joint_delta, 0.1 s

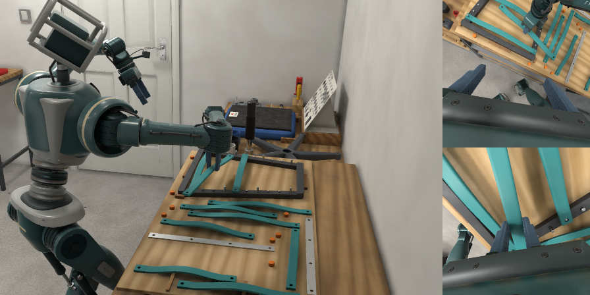R joints 84 46 -91 96 -95 86 31, 484 -224 892, -1 0 -100, 33 -95 0, 25. L joints 113 30 -75 124 -81 78 -122, 340 -9 1143, 31 -40 -86, -68 -73 10, 110. Torso joints 378. Base. Camera -675 -1346 1641, 67 63 -38, 69 -72 3

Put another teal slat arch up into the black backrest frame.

R503395503386499502411475 L500501500500500500500500
